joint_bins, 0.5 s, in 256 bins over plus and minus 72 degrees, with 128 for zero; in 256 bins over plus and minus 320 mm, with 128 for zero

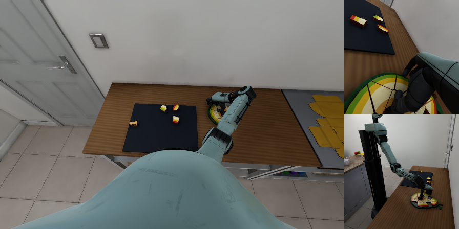R joints 34 41 55 37 -91 -81, 675 -252 870, 0 1 -100, 65 76 1, 29, tips 22 23 130, 22 88 131, 8 54 76, -13 51 67. Torso joints 665. Base. Camera 100 5 1632, 55 4 -83, 7 -100 0

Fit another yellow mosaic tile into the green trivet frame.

127 127 137 128 122 133 68 128 128 128 128 128 128 128 128 132 128 127 131 128 128 128 128
